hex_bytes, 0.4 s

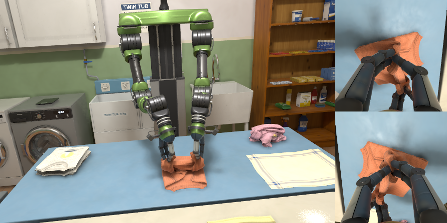R -29 508 922, 0 100 1, -48 -1 88, 0, tips 0 -7 145, 12 7 147, -12 11 146. L 104 508 932, 0 100 1, -33 1 -94, 0, tips 0 10 145, 12 -1 147, -12 -3 146. Base. Camera 1458, -2 31 95, 100 6 0

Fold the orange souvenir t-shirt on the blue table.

87173099B80880382DFFF80080080080080080080080080085A8E199A7FC8047D5FFF800800800800800800800800800800800800
